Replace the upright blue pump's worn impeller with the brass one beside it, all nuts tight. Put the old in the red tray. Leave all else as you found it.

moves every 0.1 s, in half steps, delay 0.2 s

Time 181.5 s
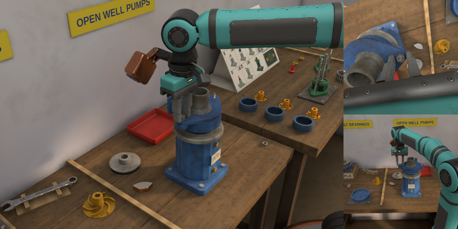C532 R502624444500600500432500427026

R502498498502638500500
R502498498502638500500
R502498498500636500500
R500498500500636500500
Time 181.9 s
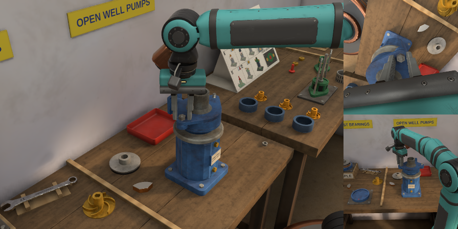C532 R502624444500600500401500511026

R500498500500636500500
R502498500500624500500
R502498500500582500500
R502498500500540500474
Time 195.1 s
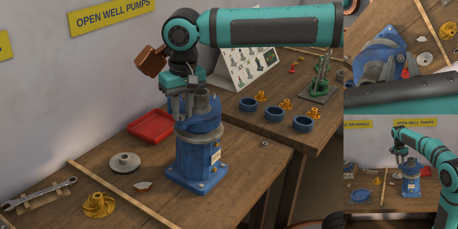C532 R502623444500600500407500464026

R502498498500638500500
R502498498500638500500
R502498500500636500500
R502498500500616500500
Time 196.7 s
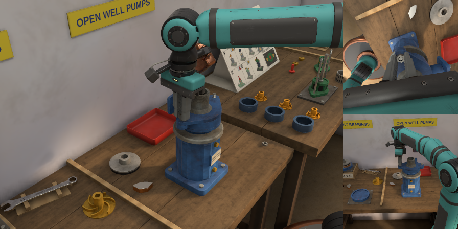C532 R502623444500600500423500564016

R502496500500364500500
R502496500500364500500
R502494500500364500500
R502494500500364500500
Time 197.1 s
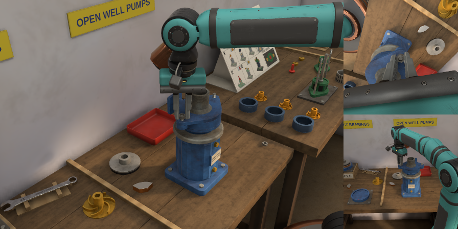C532 R502623444500600500401500487016

R502494500500364500500
R500494500500364500500
R500494500500364500500
R500494500500364500500
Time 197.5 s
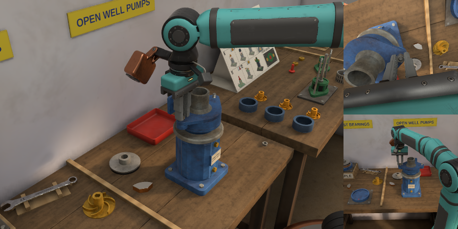C532 R502623444500600500434500425016

R500494500500364500500
R500494500500364500500
R500494498500364500500
R500494498500364500500
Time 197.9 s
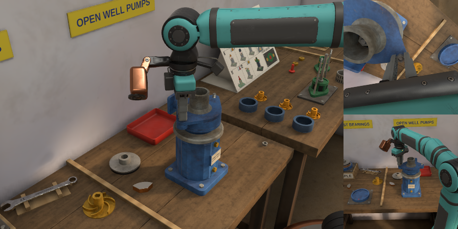C532 R502623444500600500511500401016

R500492498500364500500
R500492498500364500500
R502492498500364500500
R502492498500384500500
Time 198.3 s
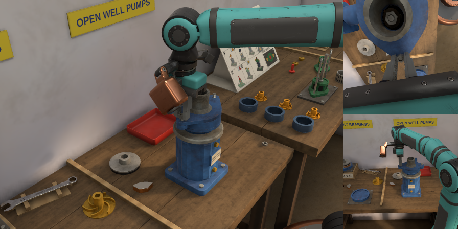C532 R502623444500600500580500440016

R502492498500428500500
hold
hold
R502498500500498500500
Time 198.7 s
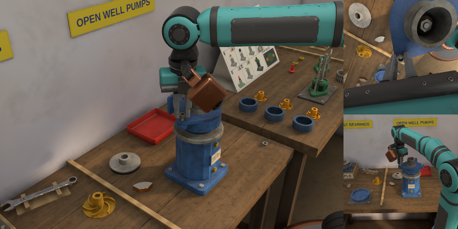C532 R502622444499600500599501516016

hold
hold
hold
R502488498
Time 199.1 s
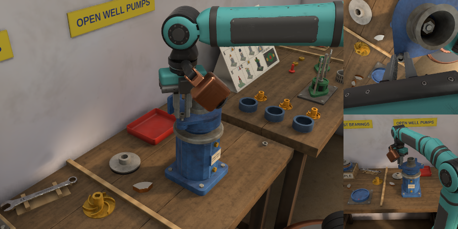C532 R502622444500600500598500520016

R504474500500502500500
R510448510500514500500
R522428522500532500500
R540420546500554500500
R556426566500570500500
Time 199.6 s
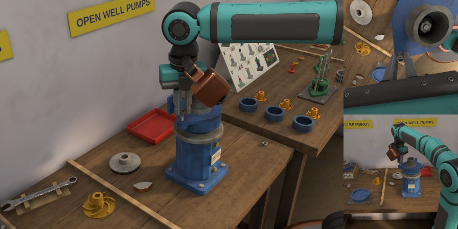C532 R502619445500600500598500517016

R568454590502578500500
R576486604502582500500
R579520610502580500500
R579544610502578500500
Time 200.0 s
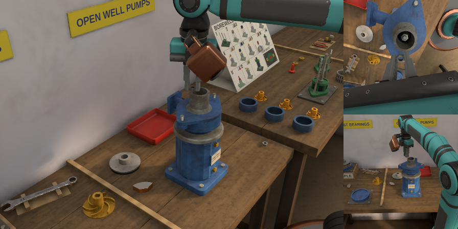C532 R510607455500600499598500480016

R577560608502574500500
R576570604502572500500
R574578600502572500500
R574586594500572498500
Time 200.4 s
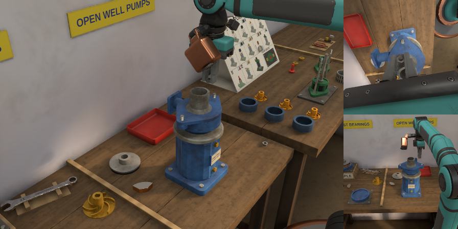C532 R523612474499600500578500437016

R572592590500568498500
R568600584502564500500
R566608574502554500500
R562614564502544500500
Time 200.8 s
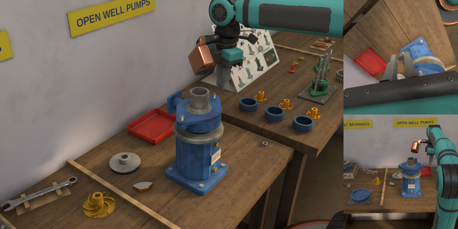C532 R535627491500600499544499410016

R558622556502532500500
R552628548502520498500
R548632538
R544632530
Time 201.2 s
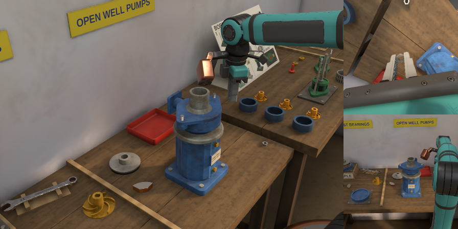C532 R546646504499600499517499401016

R538622524502496500500
R532608518502492500500
R522588510502492500500
R514570504500494500500
